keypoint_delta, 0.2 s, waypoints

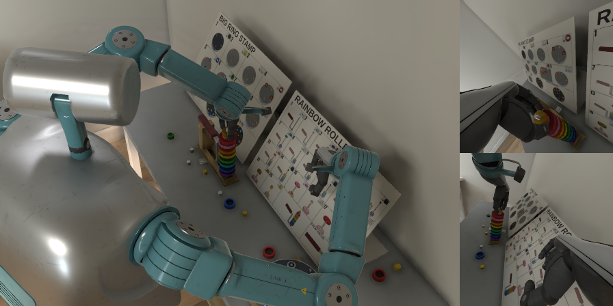R 209 973 844, -31 95 4, 11 0 99, 32, tips 16 14 109, 15 80 109, 7 44 74. L 4 981 1029, 1 100 0, 24 0 -97, 28, tips 15 -25 124, 24 -69 125, 6 -68 125. Base. Camera 1975, 1 72 69, 100 -1 0

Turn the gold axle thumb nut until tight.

R500500500499500495500500504t500500500i501500500m500500499 L499500500523500507477500493t500501500i500499500m500499500 B500500500
